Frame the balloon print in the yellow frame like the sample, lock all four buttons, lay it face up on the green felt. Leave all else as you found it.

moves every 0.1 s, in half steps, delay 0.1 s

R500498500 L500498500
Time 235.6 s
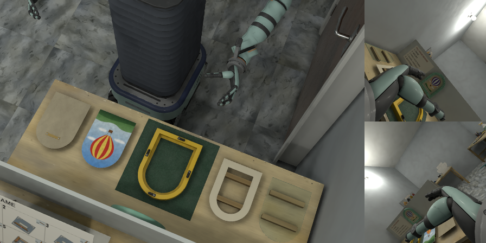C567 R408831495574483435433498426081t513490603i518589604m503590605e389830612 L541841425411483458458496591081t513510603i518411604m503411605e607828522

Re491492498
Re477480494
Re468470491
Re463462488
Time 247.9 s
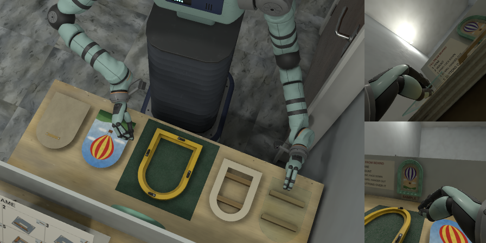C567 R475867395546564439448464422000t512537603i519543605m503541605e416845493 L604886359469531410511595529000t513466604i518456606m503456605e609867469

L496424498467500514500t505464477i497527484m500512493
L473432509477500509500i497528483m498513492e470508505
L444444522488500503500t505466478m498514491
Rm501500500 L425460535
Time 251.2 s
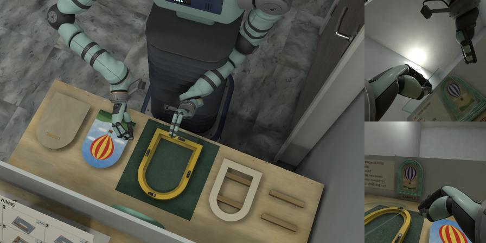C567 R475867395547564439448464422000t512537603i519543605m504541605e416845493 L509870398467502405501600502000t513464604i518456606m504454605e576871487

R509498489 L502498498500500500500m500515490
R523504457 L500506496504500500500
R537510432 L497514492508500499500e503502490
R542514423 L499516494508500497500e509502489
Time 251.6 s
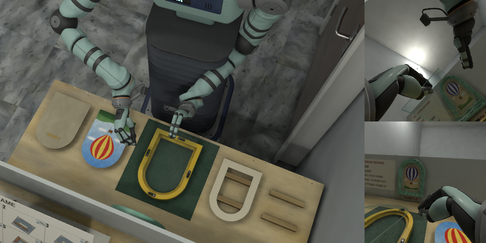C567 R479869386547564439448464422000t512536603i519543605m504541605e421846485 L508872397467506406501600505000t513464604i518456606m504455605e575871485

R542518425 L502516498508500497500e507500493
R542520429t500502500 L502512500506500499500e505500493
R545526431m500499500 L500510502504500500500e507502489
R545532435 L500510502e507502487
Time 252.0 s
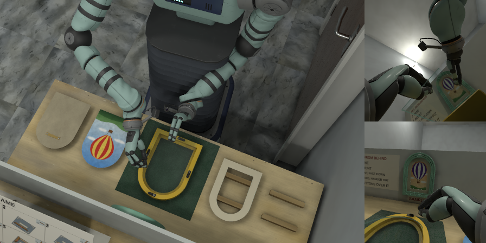C567 R488874369547564439448464422000t512536603i519543605m504541605e435848472 L508876396468511406503599510000t513464604i518456606m504455605e577872484

R544540443 L502514502506500497500e507500493
R541550455 L502520502517502492500e511500507
R535550470 L502524504529502489500e512500521
R519544490 L503528506533500486500e509500527
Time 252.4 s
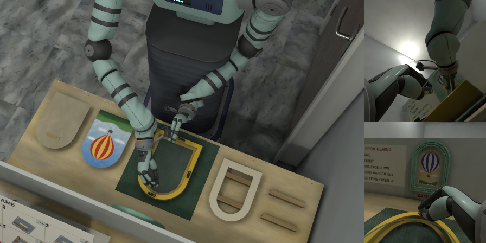C567 R497885358547564439448464422000t512537603i519543605m503541605e451851465 L508881396468524408508597523000t514464604i518456606m504455604e579872485

R506532501 L503522506527500489500e502500522
L500510504515500494500e499500512
hold
R498510498
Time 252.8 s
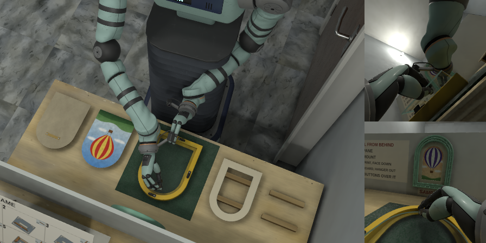C567 R498888359547564439448464423000t512537603i519543605m504541605e454852465 L509885397469537412513593535000t514466604i518456606m504456604e580871488

hold
R498508500
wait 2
L498498498
hold
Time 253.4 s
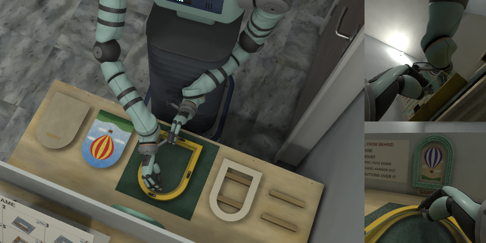C567 R498888358547564439448464423000t512537603i519543605m504541604e454852465 L508885397469537412513593535000t514466604i518457606m504456604e580871488

hold
hold
L502496498t504472485i498521488m500510494e509500493
Lt501490496i499508497m500503498e509500493
Lt500501500i500499500m500499500
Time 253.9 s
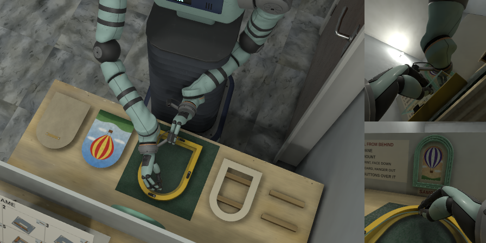C567 R498888358547564439448463423000t512537603i519543605m504542605e454852465 L509885397469537412513593535000t514467604i518457605m506456604e581872487

L500498500i500498500m499498500
Lt500500499i500497500m500497501
Lt500500499i500497500m500497500
Lt500504499i500493500m500494500
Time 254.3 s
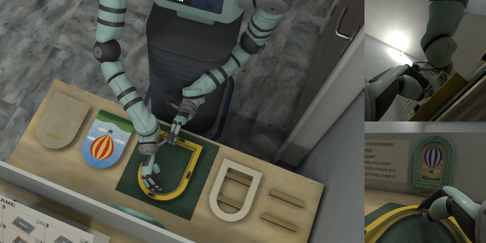C567 R498888358547564439448464423000t512537603i519543605m504542605e454852465 L509885397470538413513593535004t513471605i518454605m505454604e581872487

Lm499495501
Lt500502499
hold
L502498504
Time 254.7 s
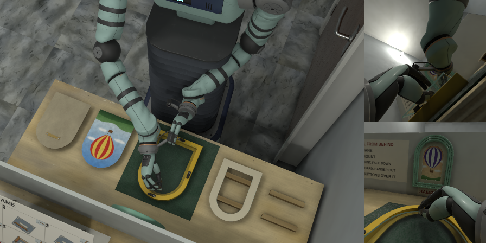C567 R498888358547564439448464423000t512537603i519543605m504541605e454852465 L509885396470538413513593535013t513474604i518448605m504449605e581872487

L506498513
R498510500 L511498525t499501500m500499500
R498510498 L514498533t499501501
L520492532500500502500t499504501i500496500m500496500
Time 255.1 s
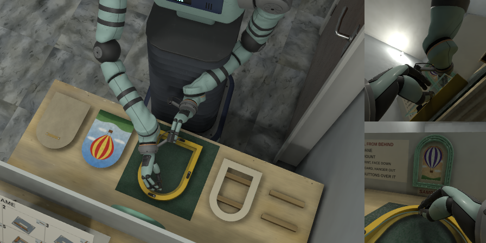C567 R498888358547564439448464423000t512537603i519543605m504541604e455852465 L510885400470538413513593536014t513475604i518448605m504448605e583871492

L541474509506494513500t500504500m500496500
R498500502500502500500 L563462487511486525500t500502500
R492468515494510499500 L580468475514482531500
R483434528490516497500 L591480472512480531500e526496515
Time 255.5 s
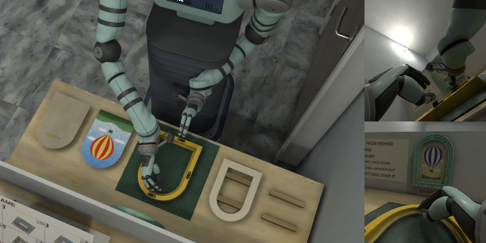C567 R497888359546564438447463424000t512537603i519543605m504541605e453853467 L521880401470540413498591542021t512478604i518444605m504444605e587870499

R473424547493520493500 L595490471500482522500e554500482
R465432564501520490500 L595498471487486508500e570500464
R458446571509512487500 L595504471481494490500e580494459
R452456576512502485500 L595510469479504478500e590486456
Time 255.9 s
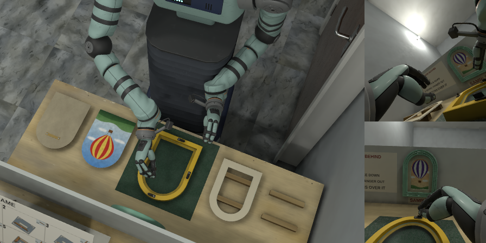C567 R491873369540560431435465433000t512537603i519543605m503541605e441855476 L542879394475534409484591538021t512478605i518444605m504444605e602869493

R451466580509490493500 L593516465486512467500e598476455
R449474580504482502500 L587524466496514462500
R451484580497480512500 L571536470503506470500
R456492573492480519500 L551542474506496481500
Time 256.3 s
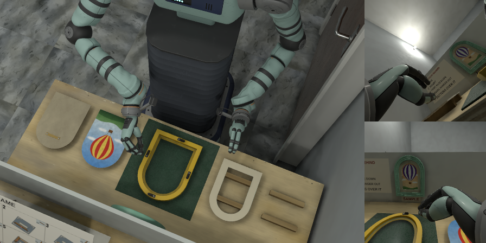C567 R480867386547562437440471426000t512537603i519543605m503541605e423850489 L562884386476533409509594532021t512478605i518444605m504444605e620864485

R473496545496488515500e467486544 L526526485505494491500
R492498517 L508508497
hold
hold
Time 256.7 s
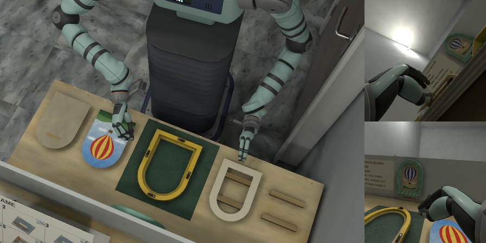C567 R475867394546564439448464423000t512537603i519543605m503541605e419848495 L567889384480537409514593534021t512478605i518444605m504444605e620863484

hold
hold
R498496502
L498496504
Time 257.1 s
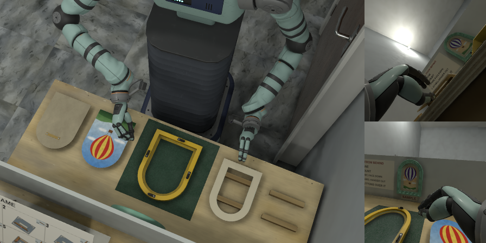C567 R475867394546565439448464423000t512537603i519543605m503541605e419848495 L567889384480537409514593535021t512478605i518444605m504444605e620863484

hold
hold
L500498502
hold
L497500494
